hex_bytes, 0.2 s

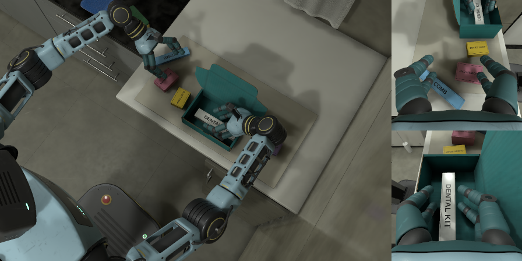R 73 1176 399, -62 67 41, 55 0 84, 42, tips 19 -48 131, 19 10 131, -19 10 131, -19 -48 131. L -83 1137 568, 62 68 -39, -54 2 -84, 82, tips 18 49 131, 19 -49 131, -19 -49 131, -19 49 131. Base. Camera 2045, 0 96 29, 100 0 0

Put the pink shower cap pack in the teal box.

7F47EF809800800800A188008008008008008008008008008008008007F38C484273C7E28A142B800800800800800800800800800800800800800800800
